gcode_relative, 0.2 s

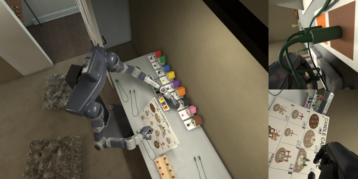R 496 -217 261, 76 7 -65, -9 100 -1, 11, tips 17 28 107, 17 66 108, 7 44 74, -10 40 66, -21 39 59. L 710 161 46, 82 19 -55, -24 97 -1, 1, tips 17 -34 106, 19 -56 108, 7 -45 66, -10 -42 59, -21 -40 53. Base. Camera 465 -510 1607, -13 43 -89, 97 22 -3

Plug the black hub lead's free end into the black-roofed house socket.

T1 G91 G1 X0.0 Y0.0 Z0.0 A0.0 B0.0 C0.0 S11.8
T2 G91 G1 X0.3 Y0.1 Z-3.5 A0.0 B0.0 C0.0 S0.0
